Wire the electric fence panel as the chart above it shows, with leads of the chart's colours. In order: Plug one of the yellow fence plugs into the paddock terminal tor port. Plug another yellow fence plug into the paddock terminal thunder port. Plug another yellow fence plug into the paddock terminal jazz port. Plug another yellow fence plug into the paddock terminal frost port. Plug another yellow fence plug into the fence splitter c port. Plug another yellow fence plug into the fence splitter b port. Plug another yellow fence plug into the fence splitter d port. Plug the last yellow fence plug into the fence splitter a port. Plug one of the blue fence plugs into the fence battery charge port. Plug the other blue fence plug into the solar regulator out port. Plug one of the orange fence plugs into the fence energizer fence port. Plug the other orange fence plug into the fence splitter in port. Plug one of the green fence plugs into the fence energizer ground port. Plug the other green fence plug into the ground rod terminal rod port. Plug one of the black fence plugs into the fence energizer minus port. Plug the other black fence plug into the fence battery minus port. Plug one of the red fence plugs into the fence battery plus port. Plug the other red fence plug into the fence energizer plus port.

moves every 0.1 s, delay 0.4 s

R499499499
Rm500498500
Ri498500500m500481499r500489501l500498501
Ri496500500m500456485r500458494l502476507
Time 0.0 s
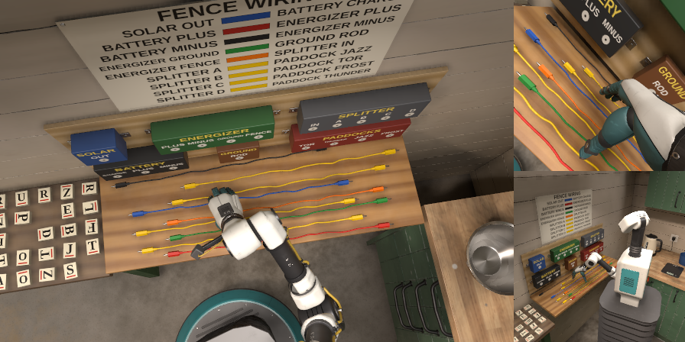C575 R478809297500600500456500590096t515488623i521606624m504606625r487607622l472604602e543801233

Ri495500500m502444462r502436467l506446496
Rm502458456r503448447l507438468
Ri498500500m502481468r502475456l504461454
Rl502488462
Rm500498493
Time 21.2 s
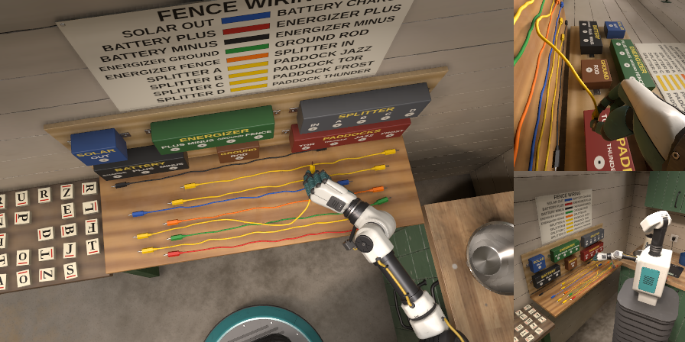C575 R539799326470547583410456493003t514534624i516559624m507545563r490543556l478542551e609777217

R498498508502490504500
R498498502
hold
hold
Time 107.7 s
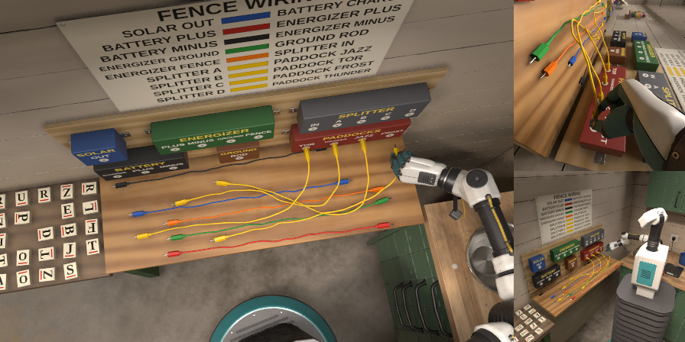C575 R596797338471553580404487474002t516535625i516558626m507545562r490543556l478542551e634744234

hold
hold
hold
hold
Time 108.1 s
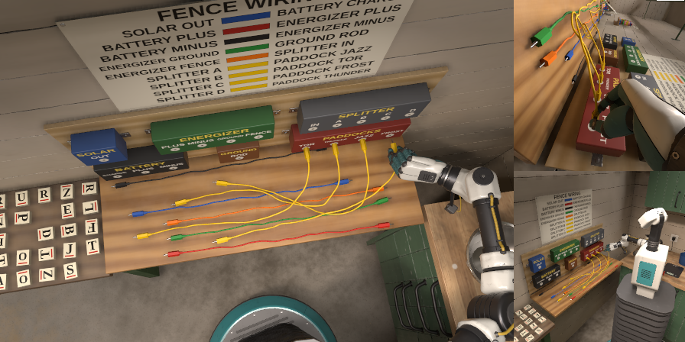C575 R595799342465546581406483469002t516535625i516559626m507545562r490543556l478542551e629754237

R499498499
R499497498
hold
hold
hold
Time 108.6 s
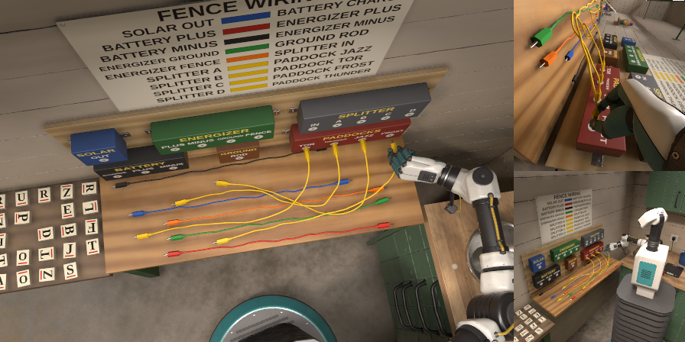C575 R595798342465546581406483469002t516535625i516559626m507545562r490543556l478542551e629754237

R497499502499499500500
R496500504
R496500505499499500500
R497498505
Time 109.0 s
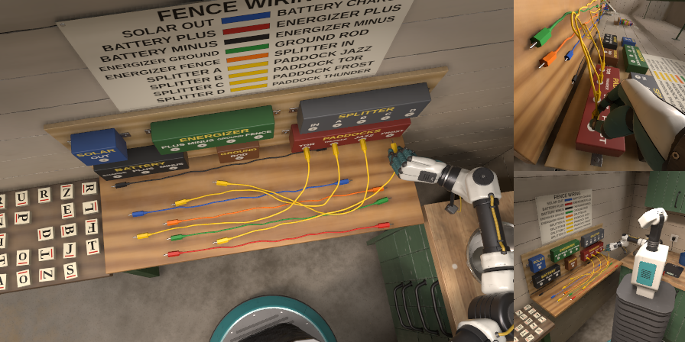C575 R595798342465546581406483469002t516535625i516559626m507545562r490543556l478542551e629754236

R498498504
R499498503
R498498503
R498498503
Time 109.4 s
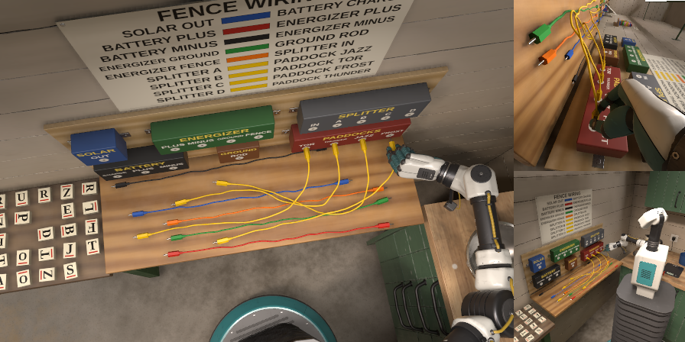C575 R594799344464547580407483468002t516535625i516559626m507545562r490543556l478542551e626757239

R498498502
R498498503
Rt501513496i502487496
R499498501t501515495i502485494
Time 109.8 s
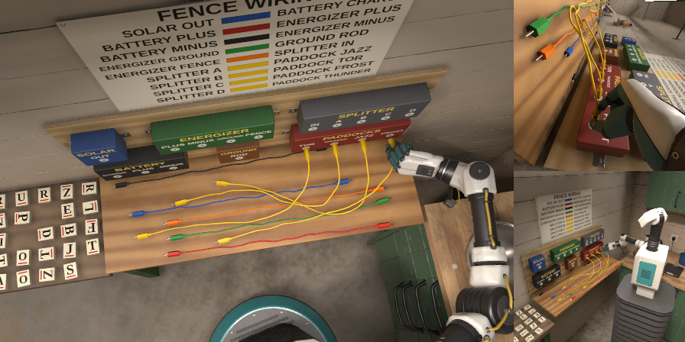C575 R594799346464548580407483468002t516535625i516559626m507545562r490543556l478542551e624759240

Rt501517494i502483493
Rt501519493i503482492
Rt501521492i503481492
Rt501522492i503480492
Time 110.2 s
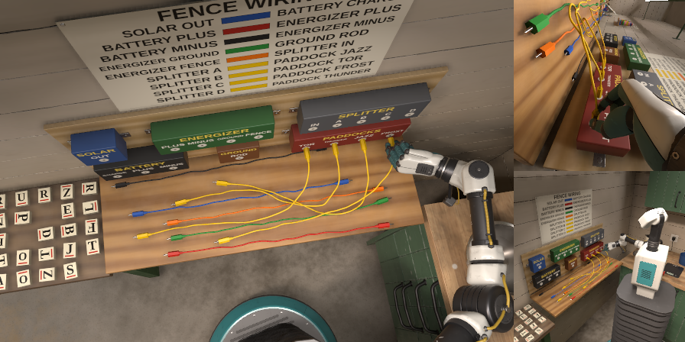C575 R594799346464548580407483468002t516535625i516558626m507545562r490543556l478542551e624759241

R498498500t501521492
R498498504t502530486i506472486m500500501
R497498507t503536482i507466481
R497499509t503537481i508464480
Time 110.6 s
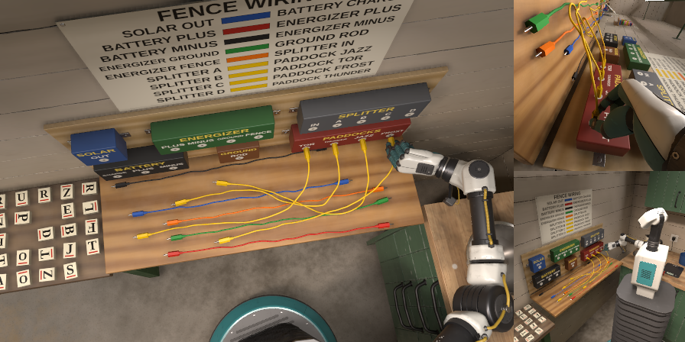C575 R594799346464548580407483468001t517535625i516558625m507545562r490543556l478542551e624759241

R497499509
R497499509i508464479
R497499509
hold
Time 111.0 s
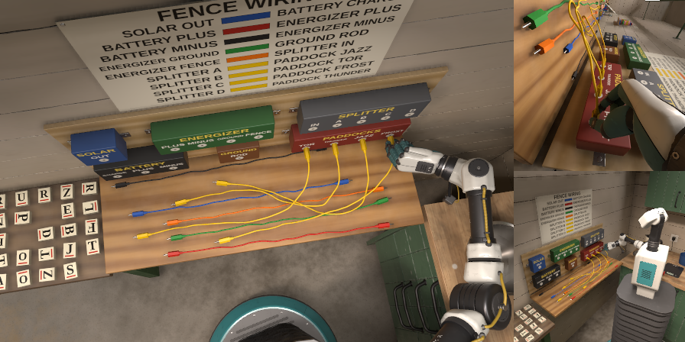C575 R594798348463548580407483468000t518537624i516558625m507545563r490543556l478542551e621760243

hold
hold
R498499503t500530486i506470485m500500499
R498499500t499523491i504477490
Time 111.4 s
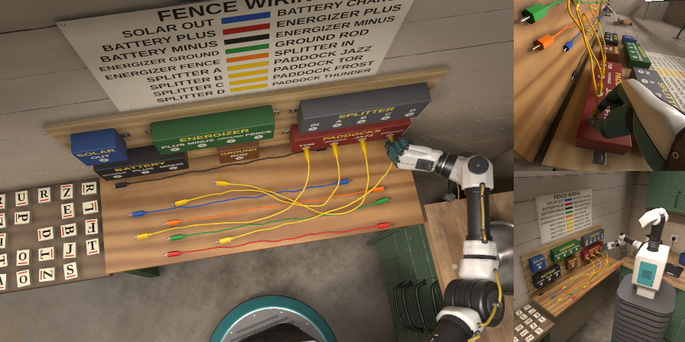C575 R594798349463548580407483468000t519537624i516558625m507545563r490543556l478542551e619761245

R498499498t499519493i504481493
R498499497t498516494i502484494
R498499497t498514495i500486495
R498499496t498513496i499487495
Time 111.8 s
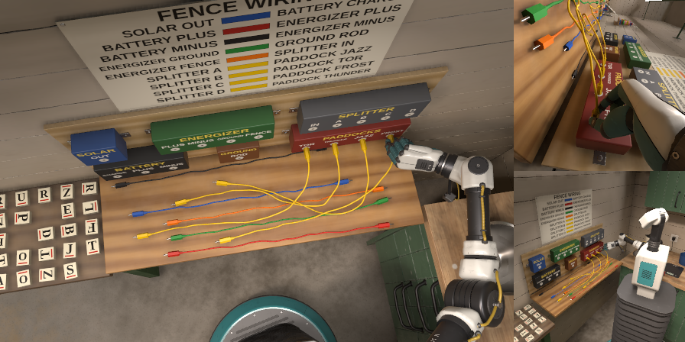C575 R594798349464548580407483468000t519537624i516558625m507545563r490543556l478542551e620761244

Rt499510497i501490497
Rt500507498i501494498m500500501r500500501
Rm500500502r500500502l501500501
Rt500508498i501493498m500499503
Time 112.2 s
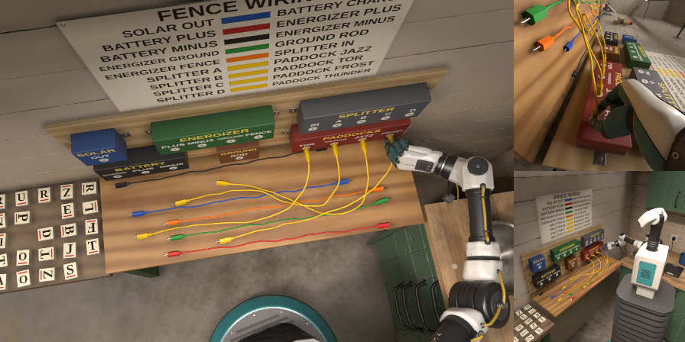C575 R593799348464548580407483468001t517535625i516558626m507545562r490543556l478542551e622760243

Rt501509498i501492498
Rt501510497m500500501
Rt501508498i501493498
R499498498t500503499i500498499
R499498499t500499500i500501500
Rt500497500i500503500
R499498500t500495500i500505500
Rt498491499i499508499m500499503r500498503l500499502
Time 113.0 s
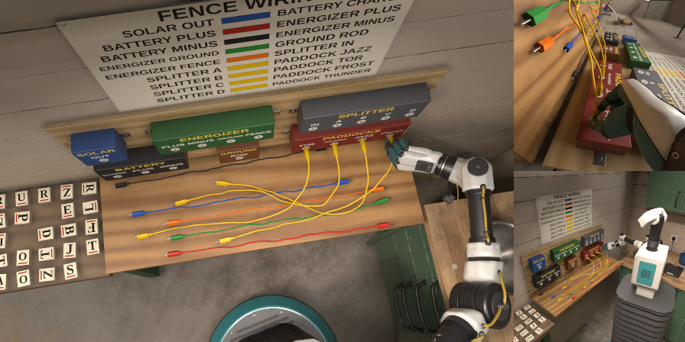C575 R593799348464547580407483468002t517535625i516559626m507544565r490543558l479542552e622760242

R499497497t498494499i499506499m500499504r500498504l501497503
R502490487500500499500m500500503r500500504l501498504
R504481478498500498500t499500500m500500502r500500504l500498503
R502469477494498496500m499500502r500501503
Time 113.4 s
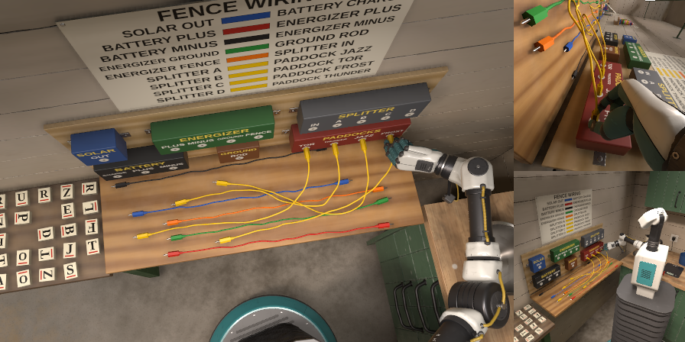C575 R593799348464547580407483468010t517529625i516564626m507544565r490542558l479541553e622760243

R497460481491497494500i500499500r500500502l500500502
R493455486488496492500m500500502r500500502
R492454488487496491500m500500502
R492452489486495490500m500500502l500500502
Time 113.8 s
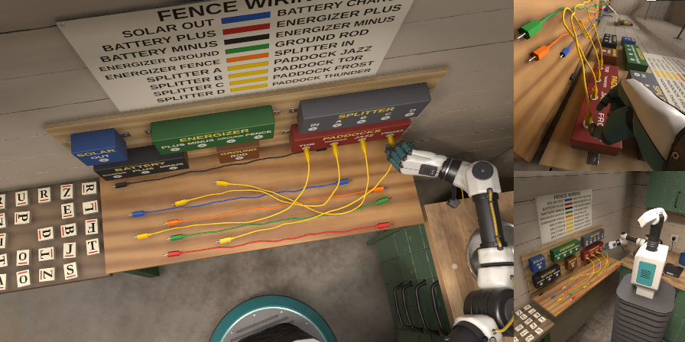C575 R595792342465552578407484468015t515526624i515568625m507544569r490541563l479538557e630750237

R492453489486495490500m500500502r500499501
R493454490487496490500m500500502
R494457491487497491500m500500502
R493459492487497491500
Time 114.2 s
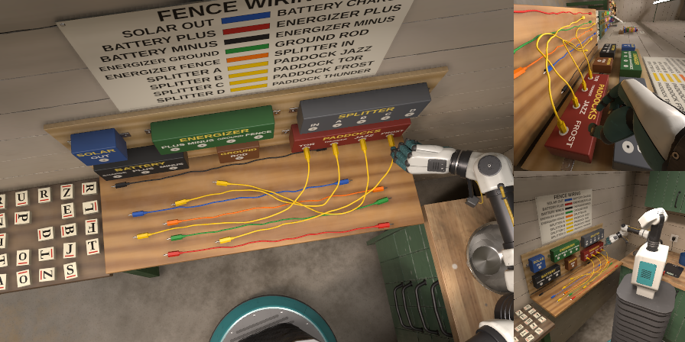C575 R593774336468569565407491464014t515526624i515567625m506543571r490541565l479539558e634733237

R492459492487497491500
R492466493490497493500
R495481496494498496500
hold
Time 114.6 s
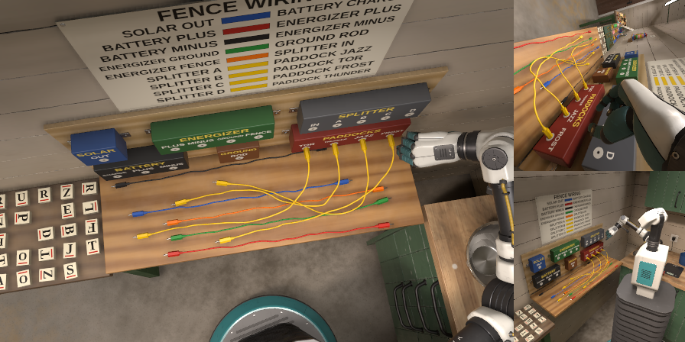C575 R591757332476584549408497461014t515526624i515567625m506543573r490540566l478539560e627741247

hold
hold
hold
R498498498
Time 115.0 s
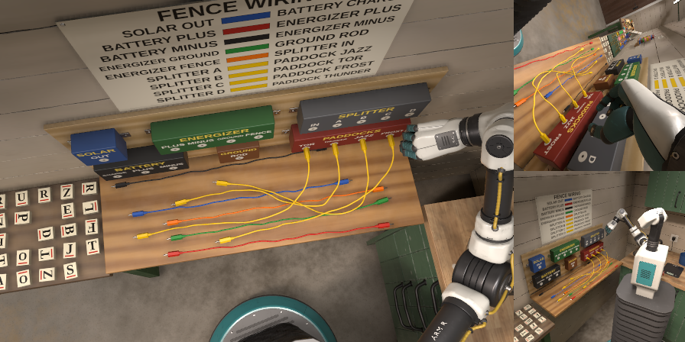C575 R589748330481589540409500458014t515526624i515567625m506543574r490540566l478539560e618744256

B498499500
B491496499
B480492499
B470488498
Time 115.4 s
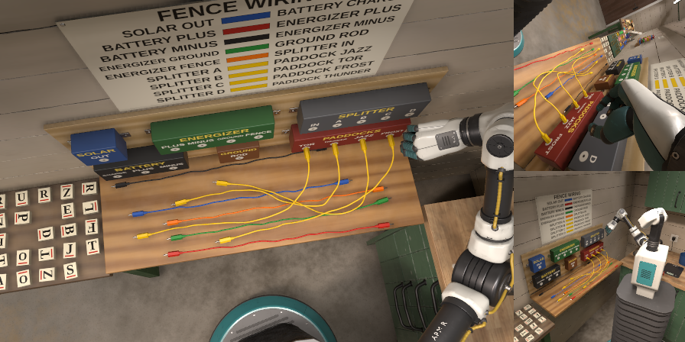C575 R590748330481589540409499458014t515526624i515567625m506543574r490540566l478539560e618744256

B464486497
B461485497
B462485497
B468487498
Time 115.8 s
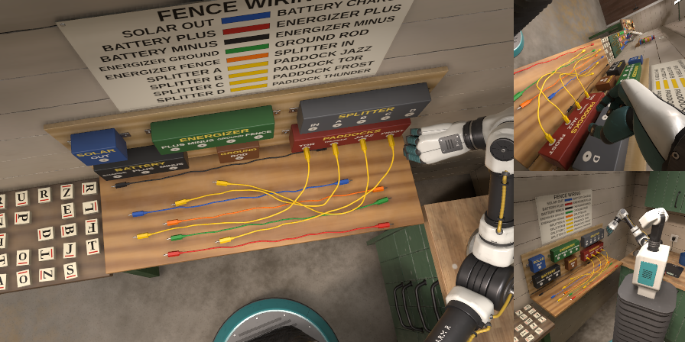C575 R595749325481590540409500458014t515526624i515567625m506543574r490540566l478539560e625743249

B476490498
B486494499
hold
hold
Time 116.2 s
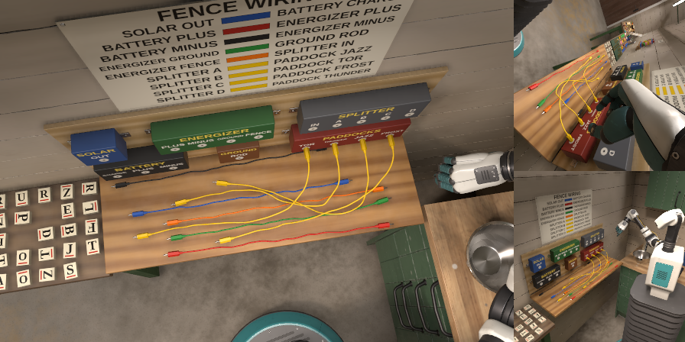C575 R610748310481589541409499459014t515526624i515567625m506543574r490540566l478539560e636744237

hold
hold
hold
hold
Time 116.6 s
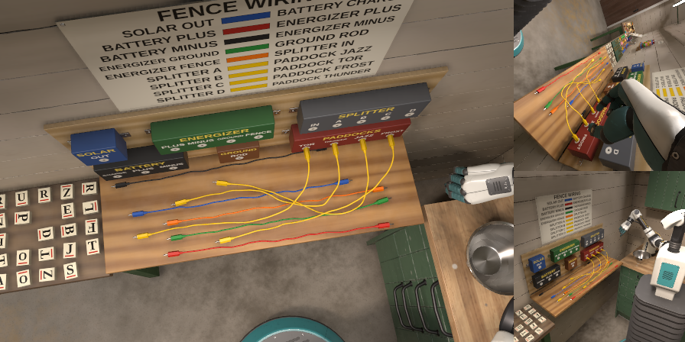C575 R611748309481589541409499459014t515526624i515567625m506543574r490540566l478539560e638744234

hold
hold
hold
R492519494498497501500t500505500i500496500
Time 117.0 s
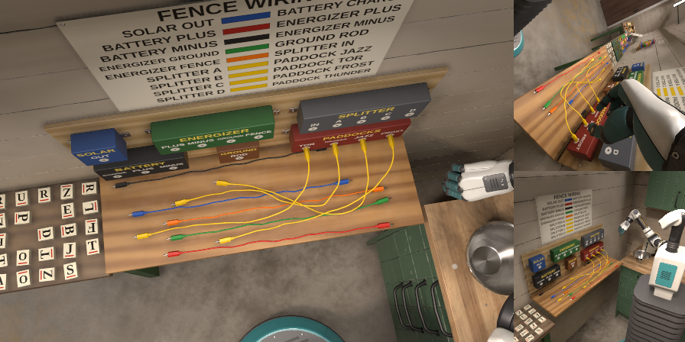C575 R612748308481589541409499459014t515526624i515567625m506543574r490540566l478539560e639744234

R487539488497495502500
R485549485496494503500t500505500i500496500
R484548485496493504500t500505500i501496500
R484547486496494503500t500505500i501496500
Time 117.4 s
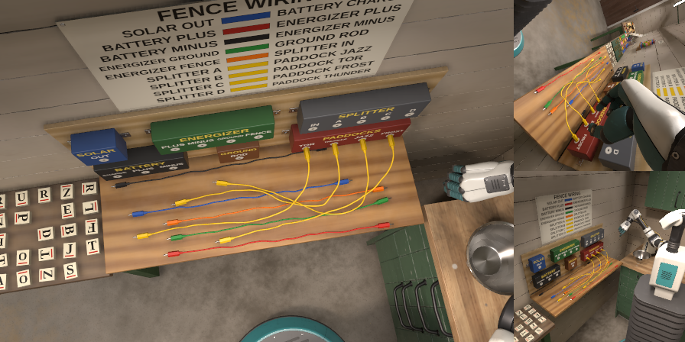C575 R611751308480590540409499458013t515527624i515566625m506543574r490540566l478539560e640745233

R483548486497495502500t500505500i501496500
R484546486498497502500i500496500
R485544485t500501500i499500500
R486542484501502499500t500505498i500495498m500500499r500500499l500500499
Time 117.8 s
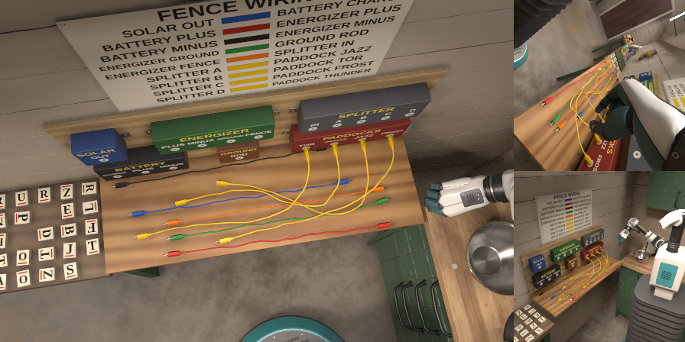C575 R604772302473591532413492450003t515534625i516561625m506543574r490540566l478539560e644750226

R486541484502504498500t500501500i500498500m500500501r499500500l501500500
R487540484504506498500t500503499i500497499m500501500r500500499l501500499
R487539485504507497500t500505499i500496499m500500497r500500497l501501498
R488538485505508496500i501495498l501500497
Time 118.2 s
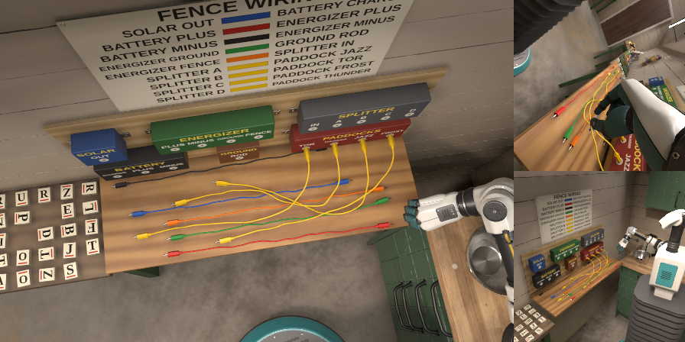C575 R598792296472591531414491449000t515537624i516558625m506543574r490540566l478539560e647755219

R488536487505507497500m500500497r500500497
R491533491503505498500t500500499i500500501m500500497r500500497l500500498
R494528497501503499500t500498500i499503501m500500503r500500503l500500503
R497517504t500501500i500501500m500500502r500500502l500500502
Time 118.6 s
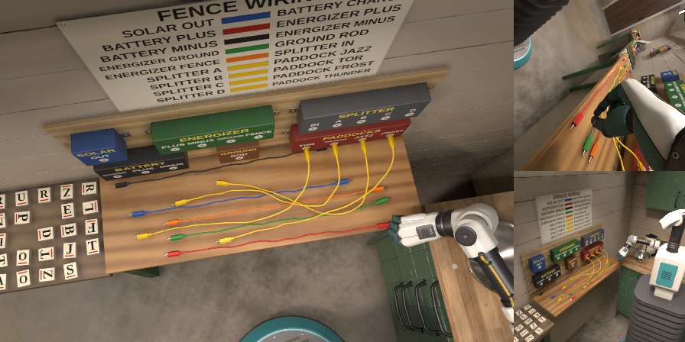C575 R594809290479590538410497457000t515541623i517554624m506544571r490540563l479539557e651754211

R497505510t500497502i500502501m500499503r500501503l500500503
R496499514t500497501m500500502r500500502
R496498515
R497499516
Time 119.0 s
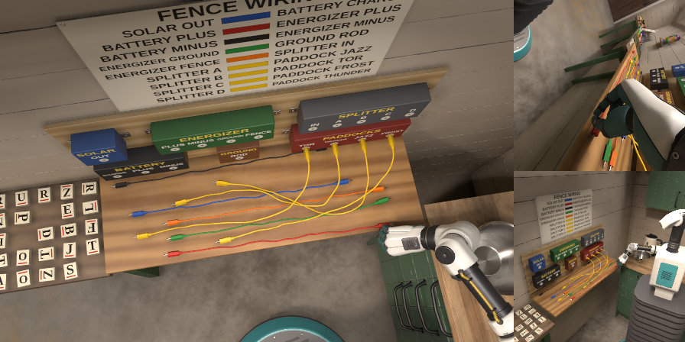C575 R592821288483589542407500462000t515540623i516555625m506543572r490540564l479539558e648764207

R496500517501500500500t495495501
R496500516t498498501
R498500512
R499498505i499501500
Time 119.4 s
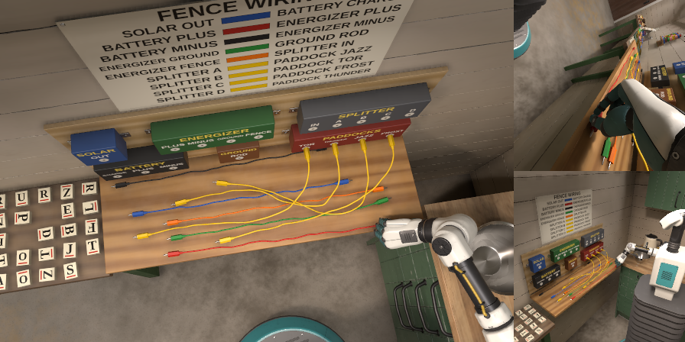C575 R591821294483589542407500462000t517539624i516557626m506543574r490540566l479539559e642771210

R500494499
R500484495
R500477494
R499483496
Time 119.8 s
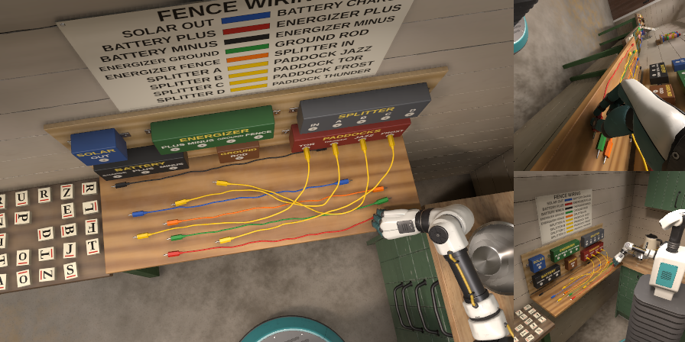C575 R589821299482589542408500462000t515537625i516556625m506543574r490540566l479539559e637775214

R499493498
hold
hold
hold
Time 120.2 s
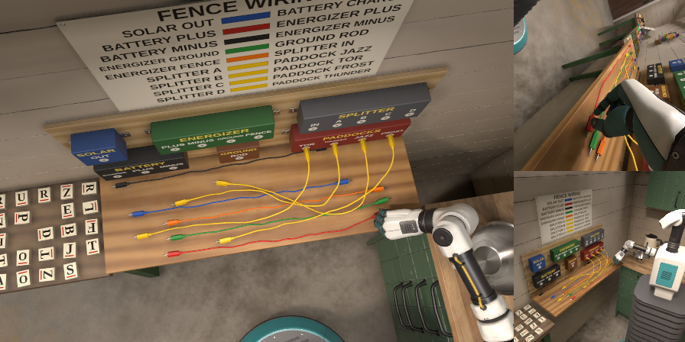C575 R590815297483589542407500462000t515537625i516557626m507543574r490540566l479539559e641770213

hold
R481497487502493503500t500493500i499507500
R462496475504486505500
R453496472506483507500
R451496474506482507500
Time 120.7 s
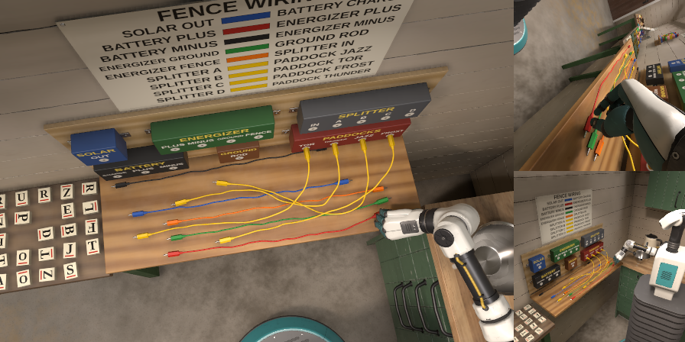C575 R590815297483589542407500462000t515537625i516557626m506543574r490540566l479539559e642770213

R450496479505482507500
R450496484505482507500
R448496487505482507500
R447496490505482507500
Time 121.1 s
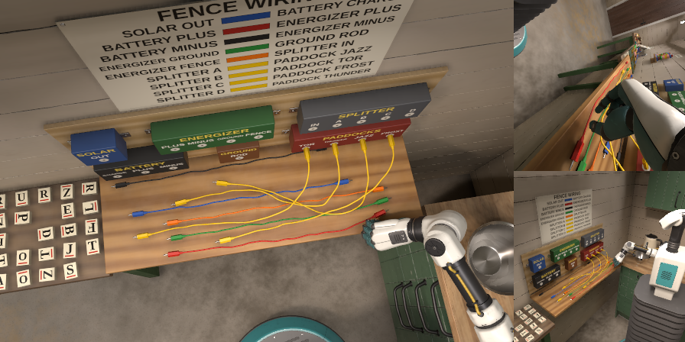C575 R575813288468585543417496445008t515531625i515563625m507544574r490540566l479539559e638775210

R446496491505482507500
R447496493505482507500
R447496494505482506500
R446496496505483506500
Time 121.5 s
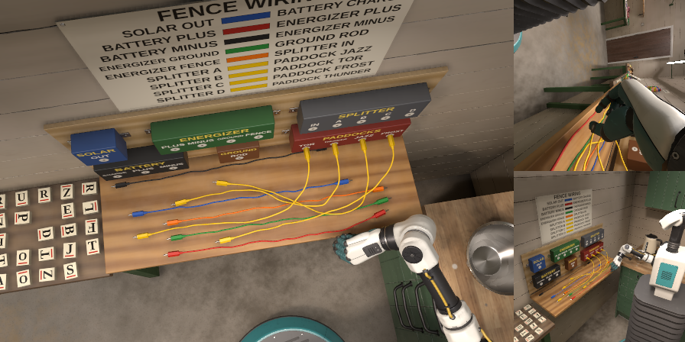C575 R553812280449577538434493425008t515530625i515563626m507544574r490540566l479539559e619789212

R446496498505483507500
R447497501505483507500
R448498504505485506500
R448499506505486505500
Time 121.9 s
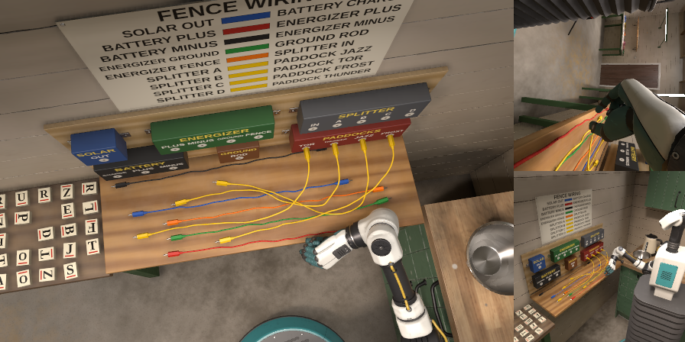C575 R530811277433569527457493410008t515530625i515563626m507544574r490540566l479539559e593796216

R450501508504489504500
R453503511503492503500
R456507514502496501500
R460509514
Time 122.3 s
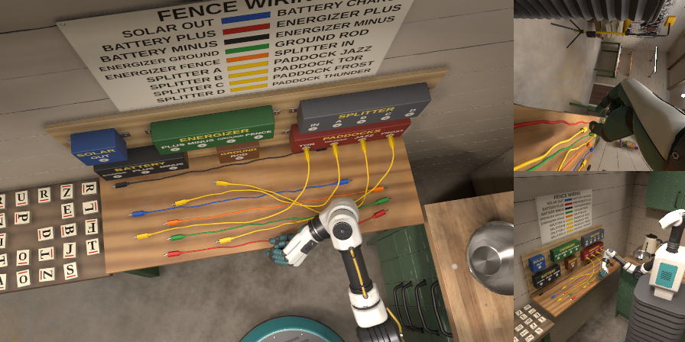C575 R507810277421560514480497402008t515530625i515563626m507544574r490540566l479539559e568792223

R476506508
R492502503
hold
hold
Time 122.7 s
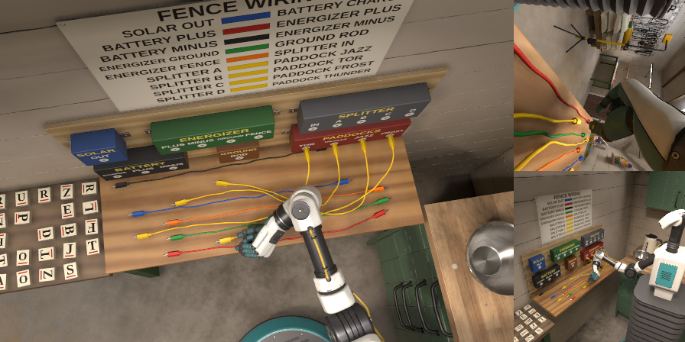C575 R487812282418556507491499400008t515530625i515563626m507544574r490540566l479539559e553780230

R500498498500500500500
hold
R498500499
R499507499
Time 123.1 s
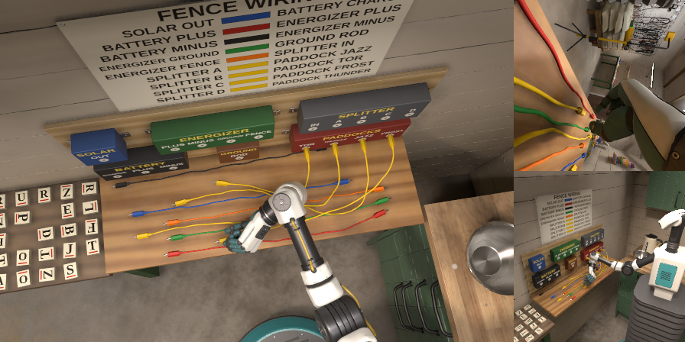C575 R483814283418557508490500400008t515530625i515563626m507544574r490540566l479539559e551779231

R500513499
R500514499
R499511500
R498507504
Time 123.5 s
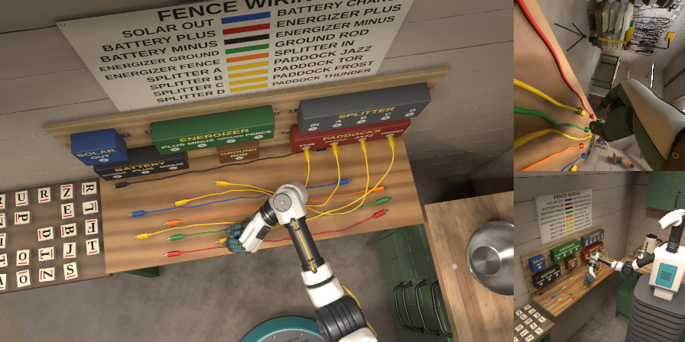C575 R483814283418557507491500400008t515530625i515563626m507544574r490540566l479539559e551778232

R498503506
R499500503
R500501498
R500505496
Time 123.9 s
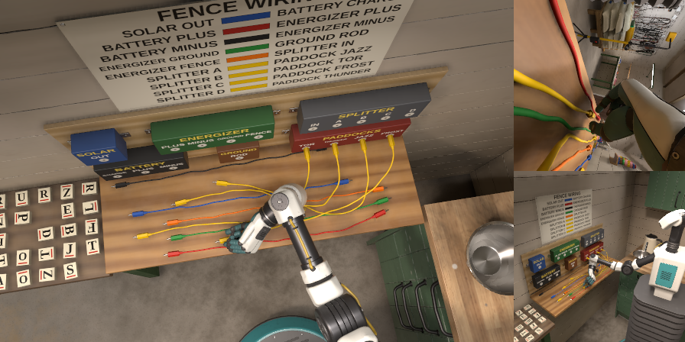C575 R483821284418556507491499400008t515530625i515563626m507544574r490540566l479539559e551776233

R500507497
R500505498
Rt503500500
R499504498t503507500i501494500
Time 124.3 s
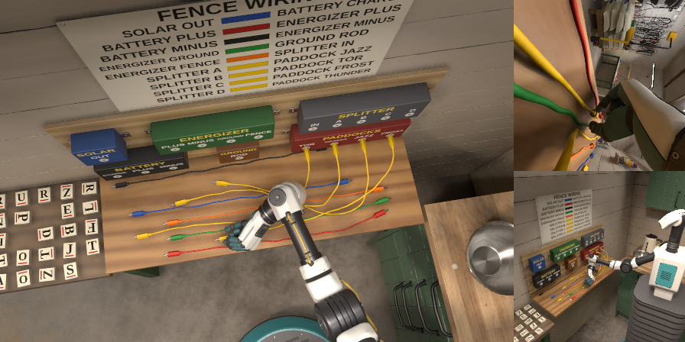C575 R483822285418556508491500400009t514530625i515564626m507544574r490540566l479539559e550775235

hold
Rt502507500i501493500
Rt502508499i501491499
Rt502508499i501490499
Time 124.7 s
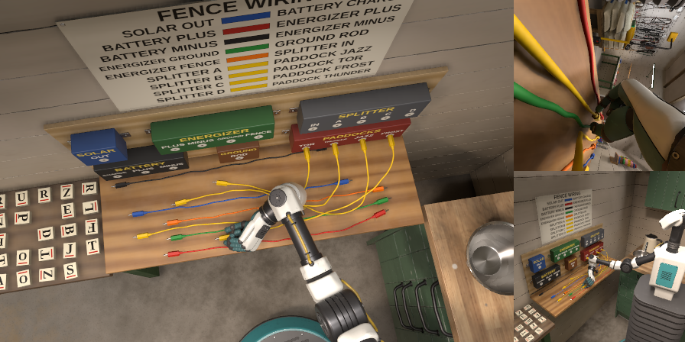C575 R483822285417556508491500400009t513530625i515564626m507544574r490540566l479539559e550774235

Rt503507498i502491497
Rt504515495i503483494m500500498r500500498l500500499
Rt504523492i504476491m500500497r500500497l501500497
Rt505524491i505473490m500500497
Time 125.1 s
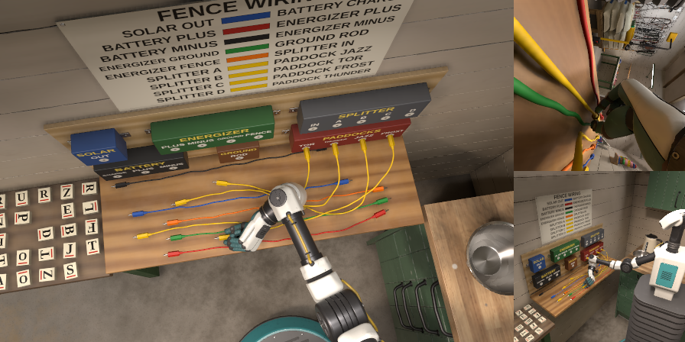C575 R483822285417556507491500400003t512535625i515561627m507544574r490540566l479539559e550774235

Rm500500497r500500497
Rm500500497r500500497l500500498
Rm500500497l500500498
Rm500500497r500500497l500500498
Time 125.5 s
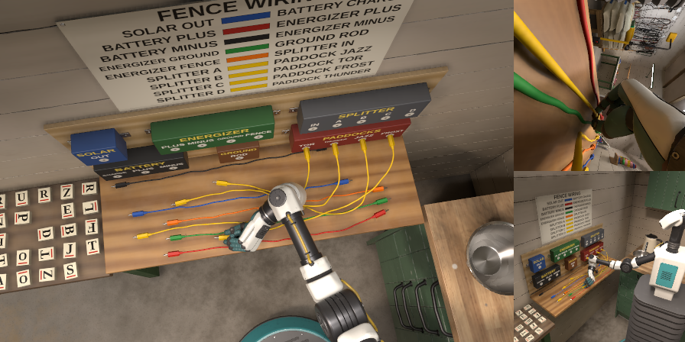C575 R483822285417556507491499400000t512537624i515560627m507544572r490540563l479539557e550774235

R501504499500504499500t504520493i504476491m500500497r500500497l500501498
R505501500500510499500t504519494i504478492m500500497l500501498
R509501499500515499500t504517494i503479492m500500497r500501498l500501498
R513505499500517498500t504513496i498481493m500500497l500501498
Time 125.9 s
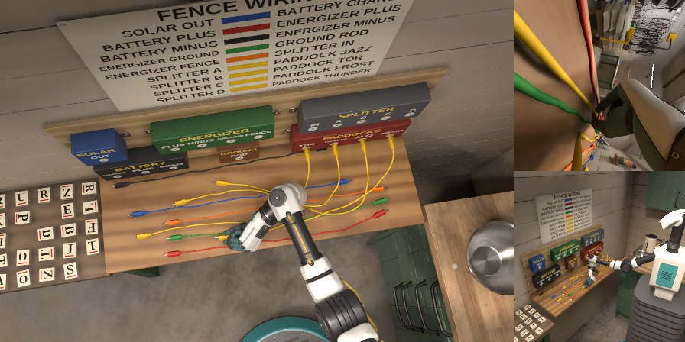C575 R483822285417556507491499400000t512537625i515560627m507544568r491540561l479539555e550774235

R511503499500517499500t507512496m500501498r499501498
R511502499500516499500i501483494m500501498r499501499l500501499
R508501499500513499500i503484494l500501499
R504501498t508513496r500502499
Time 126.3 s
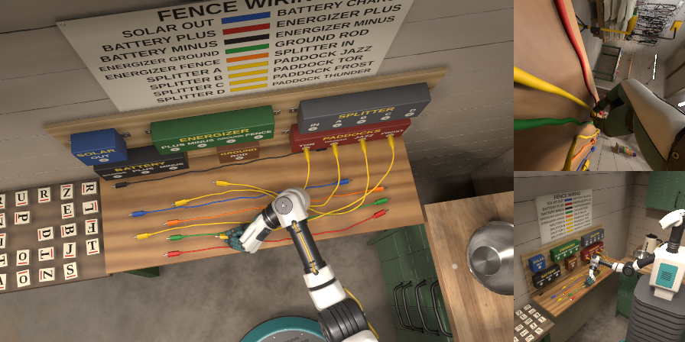C575 R485821285419556519477499403000t509540623i518558627m507544565r491540558l479540552e555785226

hold
Ri502485495
hold
hold
